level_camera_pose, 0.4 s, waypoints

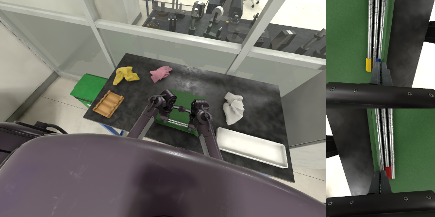R 166 725 246, -5 98 -19, 30 20 93, 2. L 15 723 296, -5 98 -19, -31 -19 -93, 2. Base. Head 15 62. Camera 1558, 0 88 47, 100 0 0
R542681312495598481530520593002 L504681324495598481469481407002 B500500500 E500500

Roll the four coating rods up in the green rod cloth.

R543681315494597477530524592000 L505681327494597477470477408000
